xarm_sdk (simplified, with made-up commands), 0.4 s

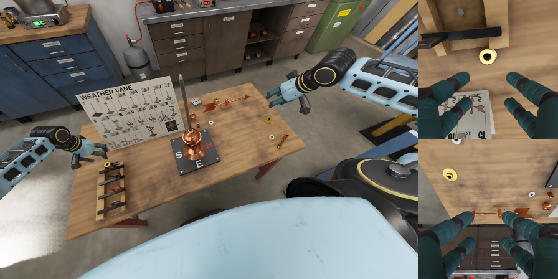R 440 -422 294, 50 0 -87, 0 100 0, 33, tips 19 -25 131, 19 24 131, -19 24 131, -19 -25 131. L 570 370 85, 17 -2 -99, 12 99 0, 43, tips 19 29 132, 19 -30 131, -19 -29 131, -19 29 131. Base. Camera 118 -24 679, 51 -18 -84, -34 -94 0
right.set_servo_cartesian([439.7, -421.9, 293.5, -179.9, 29.9, -179.9])
right.set_gripper_position(249)
right.move_thumb(18.6, -24.8, 131.1)
right.move_index(18.6, 24.2, 130.7)
right.move_middle(-18.6, 24.3, 131.0)
right.move_ring(-18.6, -24.6, 130.9)
left.set_servo_cartesian([570.0, 369.6, 84.5, 179.8, 9.9, 173.0])
left.set_gripper_position(326)
left.move_thumb(18.5, 29.4, 131.5)
left.move_index(18.6, -29.6, 130.8)
left.move_middle(-18.6, -29.1, 130.8)
left.move_ring(-18.6, 29.5, 130.9)
base.move(0.0, 0.0, 0.0)

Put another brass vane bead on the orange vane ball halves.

right.set_servo_cartesian([439.9, -422.0, 293.5, -179.9, 29.9, -179.9])
right.set_gripper_position(251)
right.move_thumb(18.6, -25.6, 131.1)
right.move_index(18.6, 24.8, 131.1)
right.move_middle(-18.6, 24.4, 130.9)
right.move_ring(-18.6, -24.3, 131.0)
left.set_servo_cartesian([569.8, 369.6, 63.2, 179.8, 11.7, 173.0])
left.set_gripper_position(327)
left.move_thumb(18.5, 29.5, 131.5)
left.move_index(18.6, -28.9, 131.2)
left.move_middle(-18.6, -29.3, 130.8)
left.move_ring(-18.6, 29.2, 130.9)
base.move(0.1, -0.1, 0.0)
